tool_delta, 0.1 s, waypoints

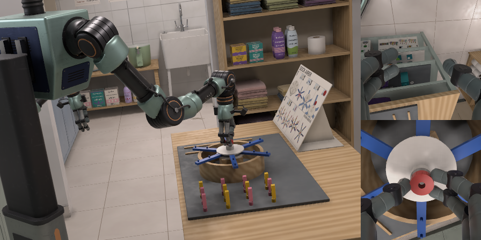R 106 659 1767, 0 100 0, -41 0 -91, 21, tips 0 -20 144, 12 20 146, -12 16 146. L -482 614 2045, 15 97 20, 0 -20 98, 54, tips 0 36 145, 12 -35 147, -12 -35 146. Base. Camera 789, -4 30 95, 99 12 0

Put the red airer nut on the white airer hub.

R501499501500500472512t500494500i500506500m500510500 L499500500500500500499t500500500i500500500m500500500 B500500500
